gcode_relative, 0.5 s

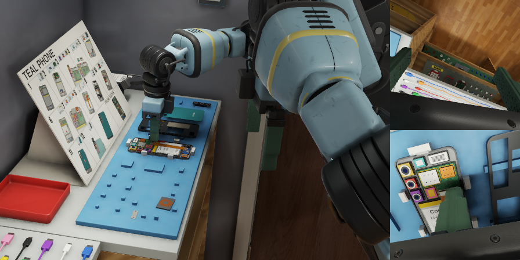R 458 -430 35, 0 0 -100, -26 -97 0, 0. L 330 157 335, 0 0 -100, 0 100 0, 110. Base. Camera 538 923 744, -12 -88 -45, -99 10 7

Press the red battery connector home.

T1 G91 G1 X-0.3 Y0.3 Z-22.3
